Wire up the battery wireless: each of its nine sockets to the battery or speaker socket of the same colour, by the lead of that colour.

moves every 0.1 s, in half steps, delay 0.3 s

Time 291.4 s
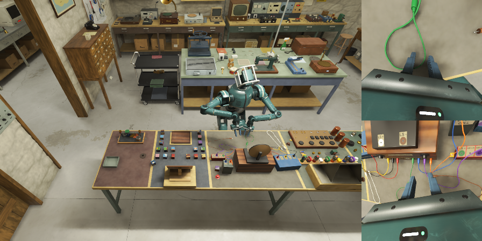C544 R638861563524589461404516477032e556818613 L681915608486595472410500544030e762866640

L497504467500462500500
L496504469498464499500
L495508470498468499500
L496514473500474500500
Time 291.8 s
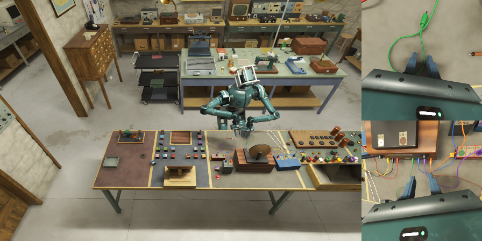C544 R638861563524589461404516477032e556818613 L680914601493595470402500521025e756867637

L498524478500486500500
L498528487
L498522495
L499512497
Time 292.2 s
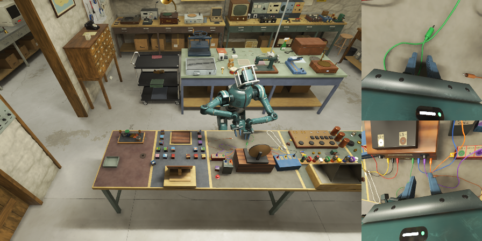C544 R638861563524589461404516477032e556818613 L679916594501595469400500497025e750869635

hold
hold
L500506500500500500475
hold
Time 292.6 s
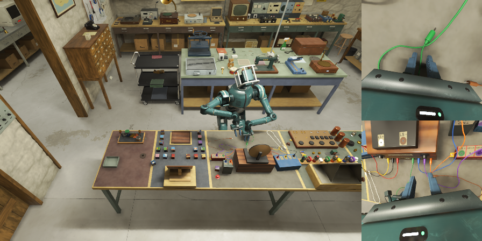C544 R638861563524589461404516477032e556818613 L679920593502595469400500495025e748871636

hold
hold
hold
hold
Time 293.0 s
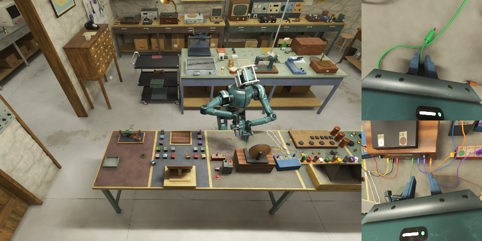C544 R638861563524589461404516477032e556818613 L679920593502595468400500495012e748871636

L505496496500496500500
L507480490500492500500
L510464485500488500500e500480487
L515460481500482500500
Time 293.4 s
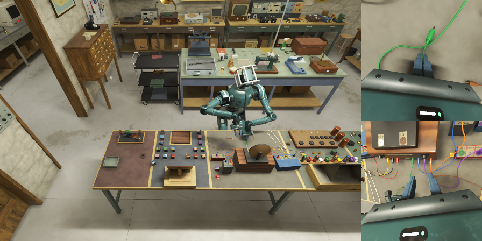C544 R638861563524589461404516477032e556818613 L679920593502595469400500495002e748871636

L523470478500476500500
L532484478500472500500
L532502483500474500500
L525520486500480500500
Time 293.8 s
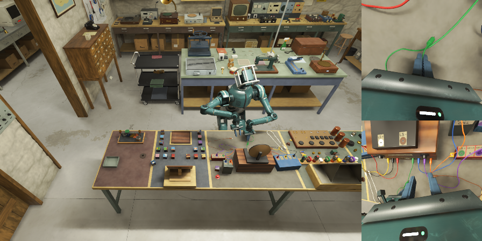C544 R638861563524589461404516477032e556818613 L682913589505595469401500483002e748868634

L519528490
L510530494498496499500
L505522498500498500529
L500510500
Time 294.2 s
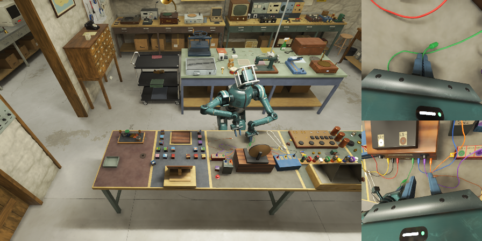C544 R638861563524589461404516477032e556818613 L687914586510595470405500467002e749868634

L500502500
hold
hold
hold
